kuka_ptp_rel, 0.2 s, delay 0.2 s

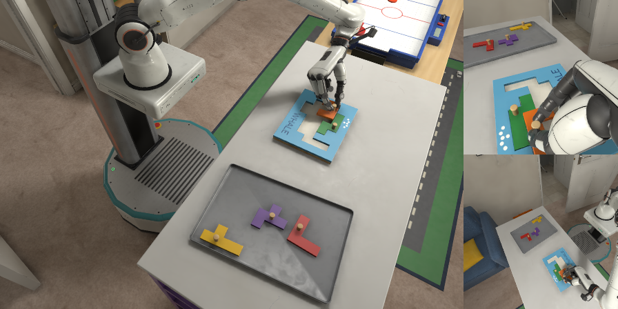R joints -41 62 57 -77 115 149, 667 266 62, 52 -32 -79, -55 -84 -2, 1, tips 20 50 176, 23 81 179, 9 64 89, -14 61 79, -31 59 72. Torso joints 463. Base. Camera 784 -583 856, -31 49 -82, 85 53 0

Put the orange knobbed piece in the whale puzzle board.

PTP_REL {A1 0.13, A2 -0.18, A3 0.38, A4 0.12, A5 -0.33, A6 0.21}
GRIP(0.0)
